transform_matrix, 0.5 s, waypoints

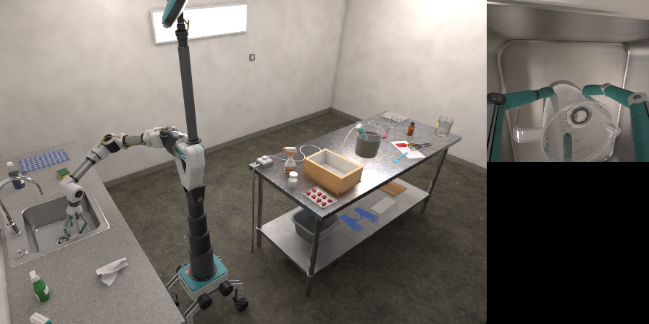R 652 -351 865, 25 -6 -97, 84 -49 24, 76, tips 0 -32 200, 31 16 200, -58 33 200. Base. Camera 658 1403 2236, -50 -69 -53, -81 59 0
matrix: 0.487 0.838 0.246 0.652 0.871 -0.489 -0.057 -0.351 0.072 0.242 -0.968 0.865; gripper: 0.076; thumb: 0.000 -0.032 0.200; index: 0.031 0.016 0.200; middle: -0.058 0.033 0.200
base: 0.000 0.000 0.000

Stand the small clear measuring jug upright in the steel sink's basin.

matrix: 0.505 0.826 0.249 0.653 0.860 -0.507 -0.063 -0.351 0.074 0.246 -0.966 0.837; gripper: 0.061; thumb: 0.000 -0.018 0.197; index: 0.014 0.006 0.195; middle: -0.038 0.021 0.200
